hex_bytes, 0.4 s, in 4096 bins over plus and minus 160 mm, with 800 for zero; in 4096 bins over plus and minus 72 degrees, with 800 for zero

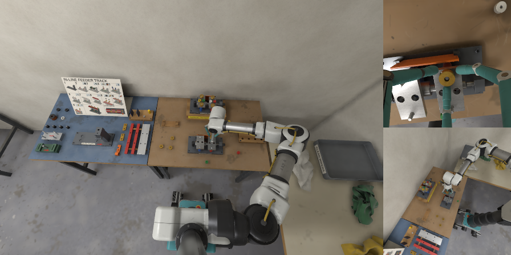R 136 1076 475, 0 100 0, 76 0 -65, 35, tips 0 -24 199, 21 12 199, -21 12 199. Base. Camera 1172, 0 89 45, 100 0 0

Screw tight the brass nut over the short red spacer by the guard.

80080080080A80980BD8A80082A8017D97E58018297EB801800800800
